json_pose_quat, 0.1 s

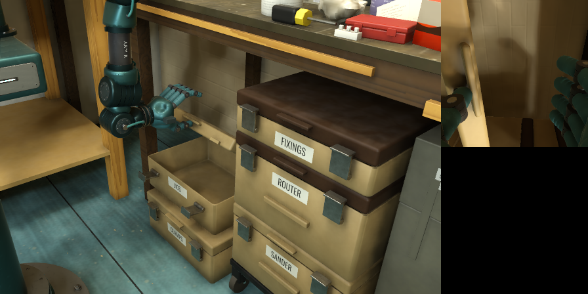R -3 650 526, -3 99 -10, 0 10 100, 87, tips 0 -56 144, 35 49 147, 12 49 147, -12 49 147, -35 49 147. Camera 956 -23 1020, -67 56 -48, 64 77 1
{"arm": {"position": [-0.003, 0.650, 0.526], "rotation": [0.011, 0.012, -0.741, -0.671], "gripper": 0.087, "thumb": [0.000, -0.056, 0.144], "index": [0.035, 0.049, 0.147], "middle": [0.012, 0.049, 0.147], "ring": [-0.012, 0.049, 0.147], "little": [-0.035, 0.049, 0.147]}}

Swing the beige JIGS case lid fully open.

{"arm": {"position": [-0.003, 0.682, 0.566], "rotation": [0.010, 0.013, -0.713, -0.701], "gripper": 0.090, "thumb": [0.000, -0.055, 0.144], "index": [0.035, 0.051, 0.147], "middle": [0.012, 0.051, 0.147], "ring": [-0.012, 0.051, 0.147], "little": [-0.035, 0.051, 0.147]}}
